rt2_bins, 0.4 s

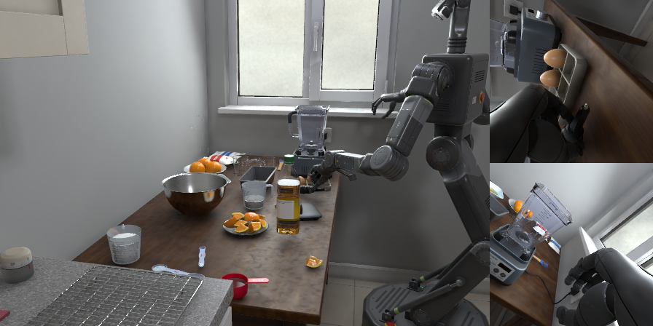R 385 -290 298, 46 4 -89, 81 39 44, 31, tips 15 23 124, 21 70 126, 4 70 125, -13 71 121, -27 72 109. L 453 222 32, 52 24 -82, -43 90 0, 12, tips 15 -29 124, 16 -68 125, 6 -44 68, -10 -41 61, -22 -40 55. Base. Camera -473 1813 653, 61 -75 -26, -78 -63 -1

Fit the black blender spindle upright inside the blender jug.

0 128 128 128 128 128 128 172 128 128 128 128 128 128 128 128 128 128 128 128 128 128 128 141 134 180 128 128 129 255 128 127 128 128 129 128 128 128 127 127 128 126 128 128 128 128 128 128
